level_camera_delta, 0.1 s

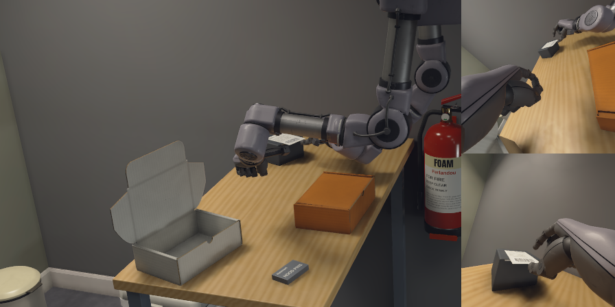R 161 713 2092, -55 54 64, 4 -74 67, 17, tips 15 24 124, 22 69 126, 5 44 75, -11 40 66, -27 38 60. L 4 693 1672, 5 97 22, 13 21 -97, 0, tips 32 -78 94, 26 -110 121, 5 -40 64, -11 -38 59, -27 -36 54. Base. Camera 1665, -4 34 94, 99 11 0

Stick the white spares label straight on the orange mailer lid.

R497519504500500501501t500500500i500500500m500500500l500500500 L500500500500500500500t500500501i500500500m500500500r500500500l500500500 B500500500
